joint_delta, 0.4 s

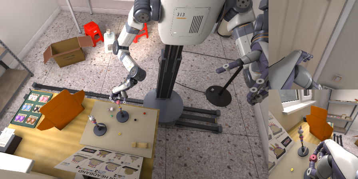R joints -13 29 -12 128 -23 -99 124, 411 -363 216, 54 -6 -84, -11 -99 0, 9, tips 18 30 106, 18 63 108, 7 45 64, -10 42 58, -21 41 52. L joints 59 16 -22 122 30 -88 84, 571 42 678, 42 -78 -46, -91 -34 -25, 96, tips 15 12 123, 21 -106 124, 4 -106 125, -13 -107 122, -28 -104 102. Torso joints 897. Base. Camera 833 -199 1032, -54 -8 -84, -7 100 -5

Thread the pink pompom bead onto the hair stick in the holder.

R498498497495496506504491t500502499i500495498m500500500r500499500l500500500 Lm500500500 B500500500
